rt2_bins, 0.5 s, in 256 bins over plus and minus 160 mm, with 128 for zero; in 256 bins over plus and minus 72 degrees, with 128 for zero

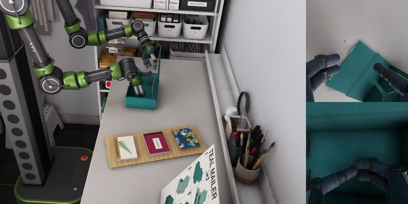R 555 -31 32, 31 12 -94, 6 -99 -11, 0, tips 0 -7 129, 12 4 130, -12 4 130. L 596 221 47, 25 -18 -95, 49 -82 29, 60, tips 0 39 137, 12 -38 138, -12 -38 139. Base. Camera 608 -1318 923, 0 81 -59, 100 3 5

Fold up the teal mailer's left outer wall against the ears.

0 128 128 104 128 128 128 255 128 128 128 128 129 129 128 128 129 128 128 128 128 128 128 133 128 128 128 128 128 128 128 128 128 128 128 128
